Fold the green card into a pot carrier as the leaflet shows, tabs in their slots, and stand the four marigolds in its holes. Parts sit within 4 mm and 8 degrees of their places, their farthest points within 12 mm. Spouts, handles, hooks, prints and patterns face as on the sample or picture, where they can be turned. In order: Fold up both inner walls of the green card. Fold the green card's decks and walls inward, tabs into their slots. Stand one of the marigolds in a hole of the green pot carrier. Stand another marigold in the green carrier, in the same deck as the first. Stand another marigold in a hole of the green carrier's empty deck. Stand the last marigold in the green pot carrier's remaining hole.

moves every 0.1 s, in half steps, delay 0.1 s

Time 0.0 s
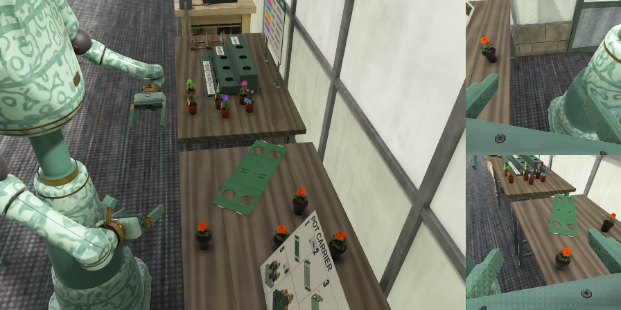C540 R441703436531535588592467481110e366645410 L423713548496552415403517515110e363647585

hold
R500500500496494487500 L500500500498508487500
R500500500488486466500 L500500500498520468500
R500498500478476440500 L500500500498536442500
R500498500472466417500 L497500500497548419500
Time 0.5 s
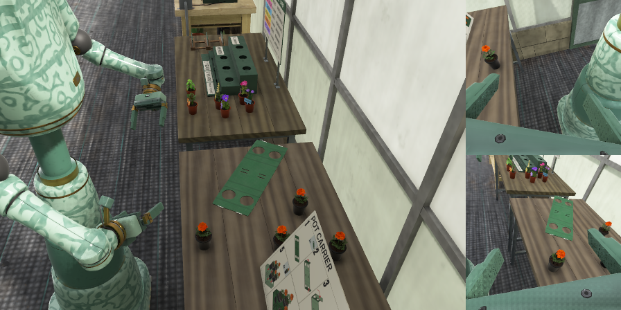C540 R441703436531536588583445493110e366646412 L423713548496552415412539528110e364647584

R500500500467462404500 L499498501496554407500
R499500501464460402500 L499498499496558404500
R499500501464460402500 L500500500497558405500
R500500500464460402500 L500500500497558405500e503504483
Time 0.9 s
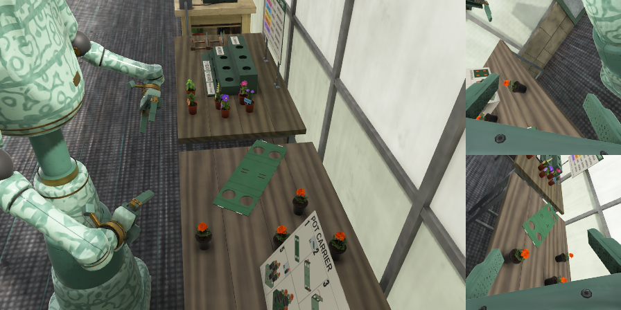C540 R441703436531535588525407528110e367647416 L423713548496552415473581551110e363648582

R500500500464460402500 L500500500494558405500
R500498500464460402500e509508525 L499500499496558404500
R500498500466460403500 L499500499496558404500
R499500501466460403500 L499500499496558404500
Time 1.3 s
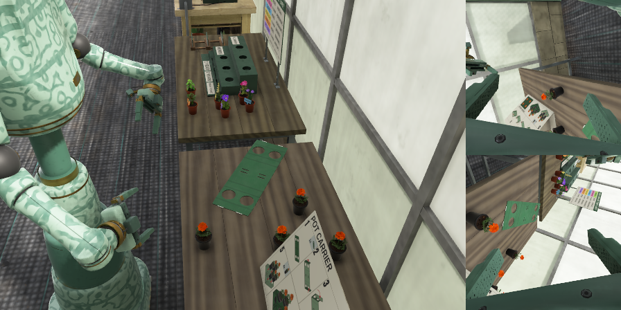C540 R441703436531535588450427547110e369649420 L423713548496552415552574543110e363649579

R500500500464460402500 L500500500496558404500
R501500501464460402500 L500500500497558405500
R500500500464460402500 L500500500497558405500
R500500500464460402500 L500500500496558404500e501502484
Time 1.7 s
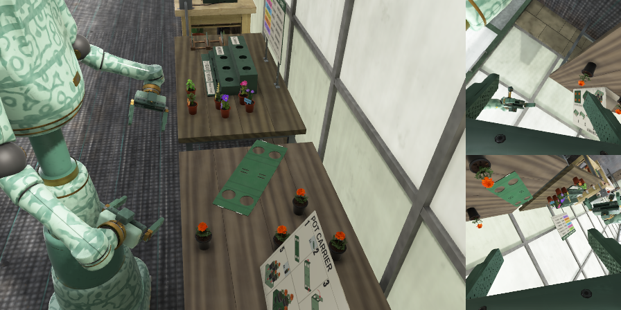C540 R441703436531536588407493536110e370649424 L423713548496553415598520507110e364649577

R500498500466462406500 L500498500494554408500
R500498500469466414500e512504520 L499500499497550417500
R500494503469472440500 L501500504507538440500
R503488506466482472500 L506498511522520469500
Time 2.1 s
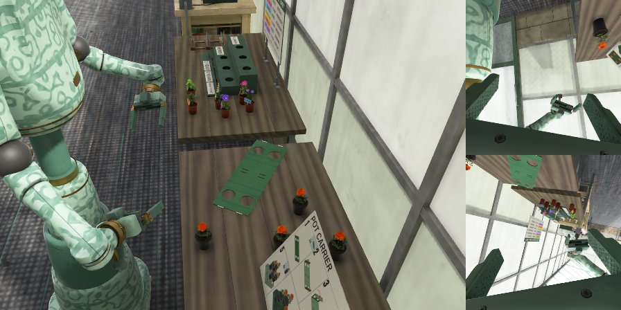C540 R441702436531538587416553507110e371650428 L423713548496555416589464472110e363650575

R503480508463488492500 L510494518532508487500
R503474511462490499500 L512492520534506491500
R505468515462490499500 L517488522534506491500
R509460517463490498497 L522484524534508491497
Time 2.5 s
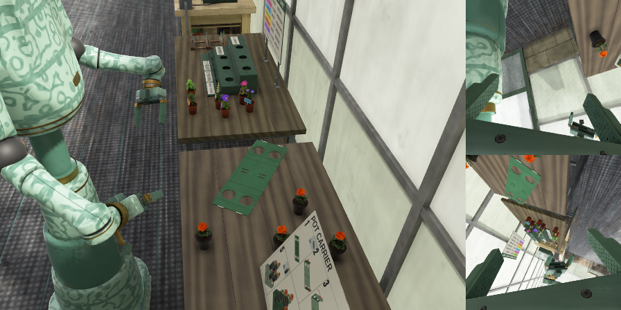C540 R442697439526560575418555484110e365651432 L426711552497573432583464458110e359650575

R510450521465488496500e489502517 L526478528532510490500e500500503
R513442527463484495500e497502514 L530474532534512488500e507498504
R516436532463482495500e509500506 L535470536532512487500e514496511
R518430539466482495496e518500498 L540464542531514488496e522494518
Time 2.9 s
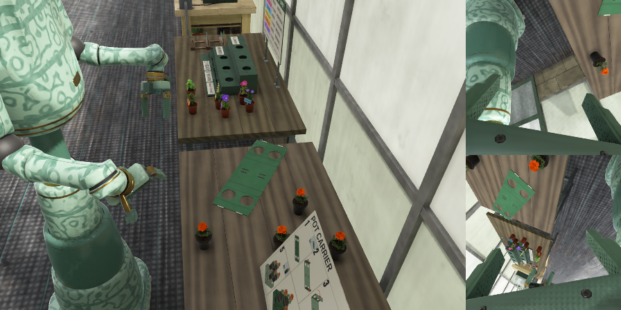C540 R445685444521578559423550461107e364651435 L432706558500588452576469443107e360650577

R522426546466482495500e531500497 L546456544529514487500e529492519
R526424553467480493500e547498495 L550452549528516485500e531490522
R531424560469480492500e561494498 L555448550528518485500e536488523
R534428569469478492496e573488482 L557444553527518484496e540486525
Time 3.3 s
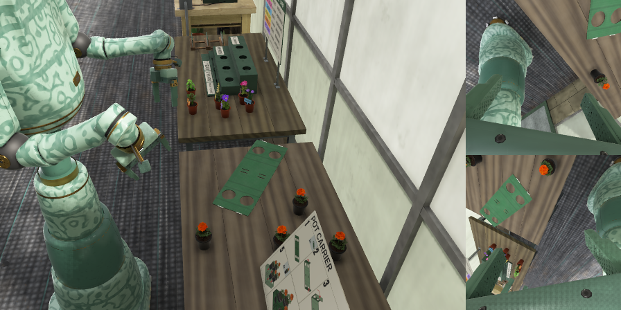C540 R451668457519591538433540437099e373651434 L444694570506596474564476427099e367648582

R537436574470478491500e588478458 L560440556525518483500e541484526
R538444576472476489500e601466450 L563440556524520481500e540482528
R538454579473476488500e607458464 L563438553524520481500e540480528
R540464583474476486496e598458500 L562438554522520480496e534478528
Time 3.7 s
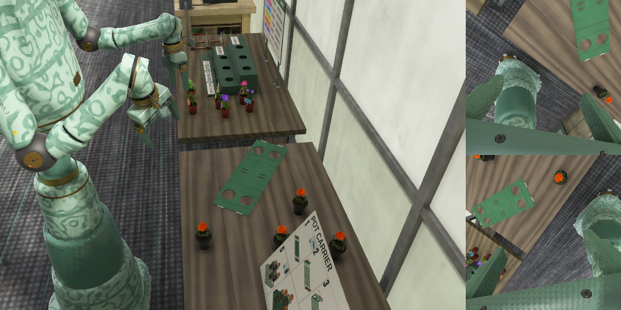C540 R458657471521595522447531421099e394644426 L456683580515598488552482417099e376644587

R541476584476474485500e577468541 L560442553521520478500e530478526
R541482587476474482500 L559444551519520477500
R540490583478474479500 L555448547518520476500
R538498579480474478497 L550450543518520473497
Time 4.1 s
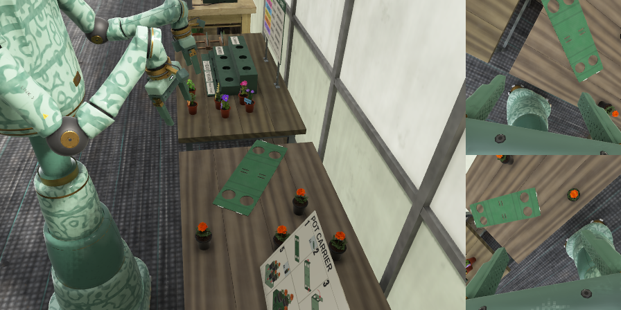C540 R467653489531595509465520408095e408638437 L468671591530596498537487408095e382639593

R535504570481476476500 L546454536518520473500
R534506563483476475500 L543458530515520473500
R531508555484476473500 L537464528515518473500e492494517
R529510548484478471500 L532468525514518471500
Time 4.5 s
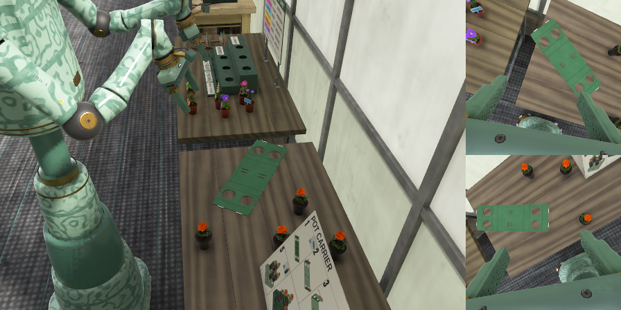C540 R474654502547588502485510402092e414633443 L477663598548588504521493402092e382636599

R525508541487478468500 L527472518512518470500
R522506535488478466500 L523476517511518469500
R516506529490482470500 L519480512511514472500
R515506525493486476500 L517482511508512477500
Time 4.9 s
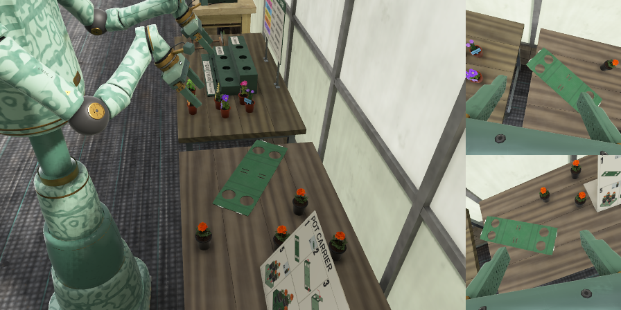C540 R478656510565576501500502400092e417631443 L483658601565576504507499400092e376636603

R510504518497492483500 L513488507504508484500
hold
L500498500
hold
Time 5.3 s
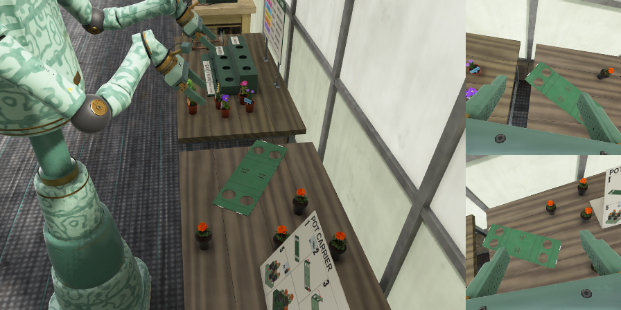C540 R480656512571571503503500400092e418630443 L484656602571571502504500400092e375636604

hold
hold
hold
R500502500 L500502500
R500508500e499510501 L500508500e499502513
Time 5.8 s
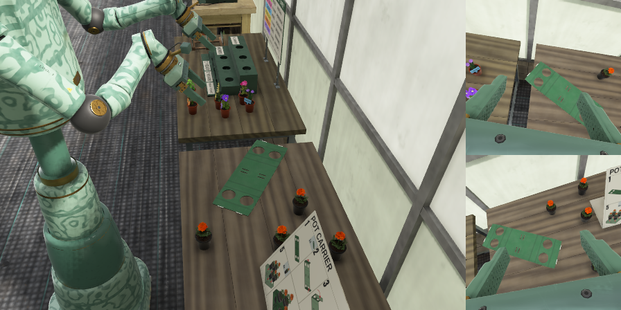C540 R480656512571571503504500400092e418630443 L484656602571571502504500400092e375636604

R500516500e499520501 L499516499e498502525
R499524499e499528501 L499522499e498506528
R500528500e499532501 L500526500501500499500e499512524
R500536500e499538501 L501534499e500520523
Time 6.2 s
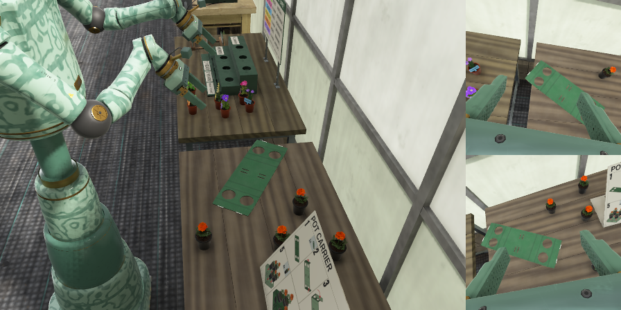C540 R480661512571571503503500400092e417635443 L484661602571571503504500400092e374637609

R500540500e499544501 L501540499e500524520
R499546499e497546500 L500546500e499526518
R497552500e497544500 L500552500e499528516
R497550500e499544499 L500548500e500528514
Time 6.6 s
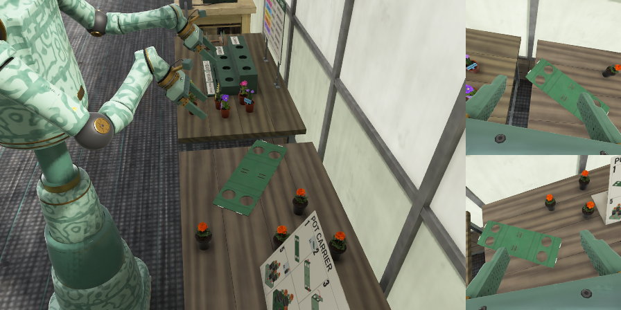C540 R480673512571571503504500400092e417645443 L484673602570571503504500400092e374643612

R500542500e500544500 L499540499e500530514
R500542500e500544500 L500540497e500532511
R500542500e500544500 L500542497e500534508
R499542499e500544500 L500542500e500534508
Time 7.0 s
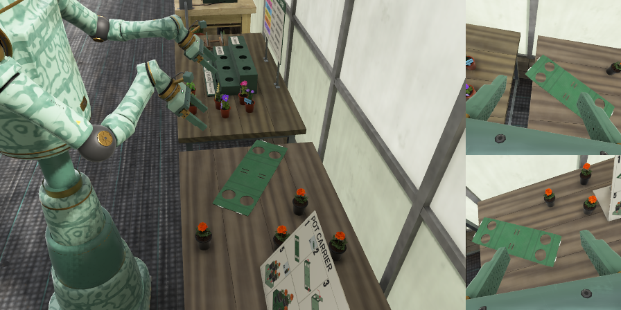C540 R480681512571571503504500400092e417654443 L484681602571571503504500400092e375649615

R499542499e500544500 L500540500e500534508
R499540499e499544501 L500538500e500534508
R500540500e499544501 L499540499e500532508
R500540500e499544501 L499540499e500532508
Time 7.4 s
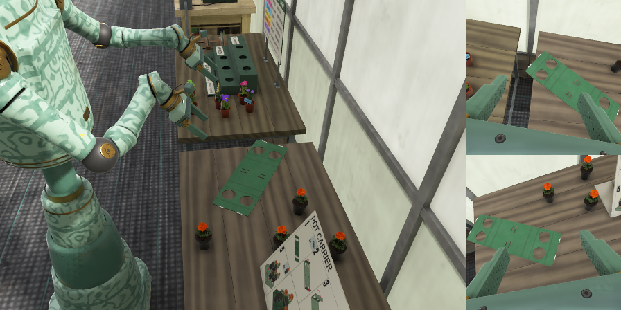C540 R480690512571571503503500400092e417663443 L484690602570571503504500400092e375657617

R500540500e500542500 L500538500e500534508
R497542500e500544500 L500542500e502534507
R497542500e500544500 L500542500e502534507
R499542499e500544500 L500540500e502534507
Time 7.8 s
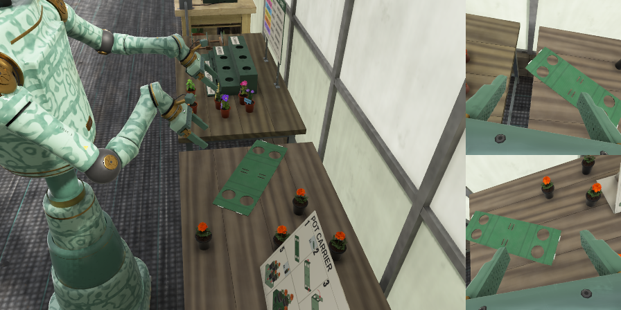C540 R480699512571571503504500400092e417673443 L484699602570571503504500400092e375664618

R500540500e500544500 L499540499e502534507
R500540500e501544501 L499540499e502536507
R500544500e500546500 L500542500e502536507
R500544500e500546500 L500542500e502536507
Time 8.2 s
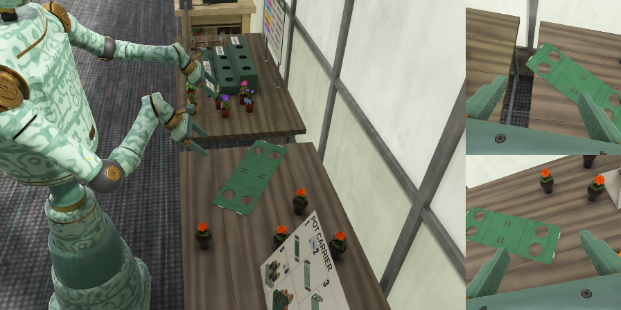C540 R480708512571571503504500400092e417682443 L484708602570571503504500400092e376671620

R499542499e500546500 L500542500e502536507
R499542499e500546500 L499542499e502536507
R499542499e500546500 L499542499e502536507
R500540500e501544501 L500540500e502536507
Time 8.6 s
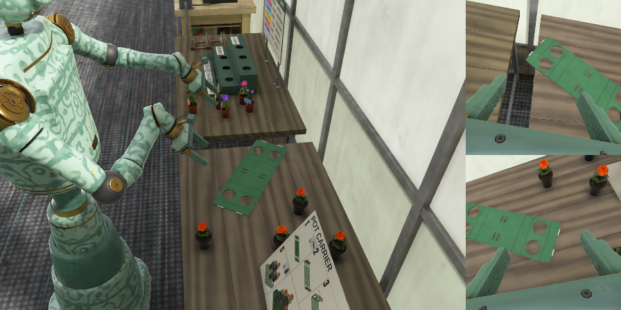C540 R480718512571571503504500400092e417692443 L484718602570571503504500400092e376679621

R500538500e501544501 L501538499e502536507
R500540500e501546501 L501540499e502536507
R500544500e501546501 L500544500e502536507
R500542500e501546501 L500542500e500534508
